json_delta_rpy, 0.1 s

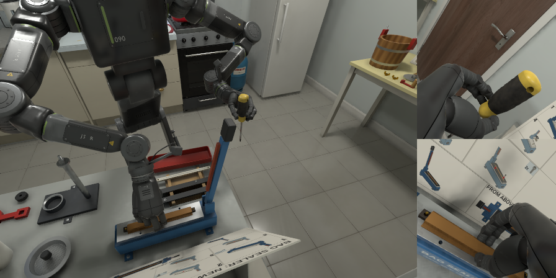R 550 -149 82, 0 0 -100, 97 -25 0, 15, tips 15 32 125, 23 60 125, 7 63 126, -10 40 65, -21 39 59. L 444 218 237, 81 -55 -20, -56 -83 0, 20, tips 15 -29 124, 24 -63 125, 7 -65 125, -10 -43 56, -22 -42 51. Base. Camera 877 -176 659, -63 38 -68, 52 85 -1

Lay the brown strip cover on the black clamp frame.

{"right": {"position": {"x": 0.6, "y": -0.6, "z": 1.9}, "grip": 0.00, "ring": {"ring_x": 0.0, "ring_y": 0.0, "ring_z": -1.0}}, "left": {"grip": 0.06}}
